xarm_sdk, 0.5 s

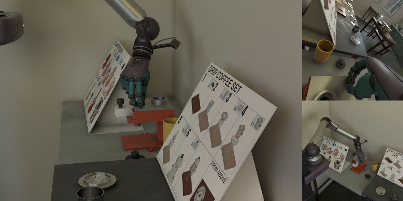R 538 -147 112, 1 1 -100, -43 -90 -2, 20, tips 13 28 124, 24 64 125, 6 64 125, -10 43 56, -22 42 51. Base. Camera 476 -1519 509, 7 96 -28, 100 -7 -1
arm.set_servo_cartesian([537.8, -146.9, 111.9, -179.1, -0.3, -25.6])
arm.set_gripper_position(180)
arm.move_thumb(13.1, 28.3, 124.1)
arm.move_index(23.7, 63.7, 125.0)
arm.move_middle(6.3, 63.6, 124.9)
arm.move_ring(-10.0, 43.1, 55.8)
arm.move_little(-21.9, 41.6, 51.0)
base.move(0.0, 0.0, 0.0)

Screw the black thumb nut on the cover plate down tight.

arm.set_servo_cartesian([537.6, -147.0, 111.8, -180.2, 0.3, -94.2])
arm.set_gripper_position(46)
arm.move_thumb(17.4, 40.7, 121.1)
arm.move_index(22.6, 58.7, 124.1)
arm.move_middle(6.3, 59.7, 123.7)
arm.move_ring(-10.2, 43.4, 55.6)
arm.move_little(-21.2, 40.9, 51.3)
base.move(0.1, 0.0, 0.0)
